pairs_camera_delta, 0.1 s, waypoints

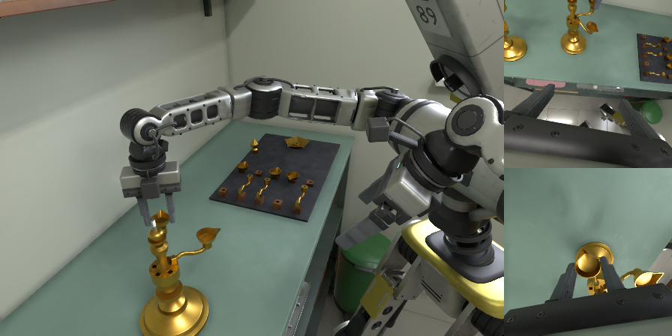R -198 107 738, 4 88 48, 99 -11 13, 41. L 161 74 523, -47 57 67, 50 -46 74, 110. Base. Camera 665, -3 -86 -52

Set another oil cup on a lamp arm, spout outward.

R: position x=+0 y=+5 z=+3 rotation rx=+0.0 ry=-0.1 rz=+0.0 grip=-10 | L: position x=-1 y=+0 z=+0 rotation rx=+0.0 ry=+0.0 rz=-0.3 | base forward=+0 left=+0 turn_left=+0.0
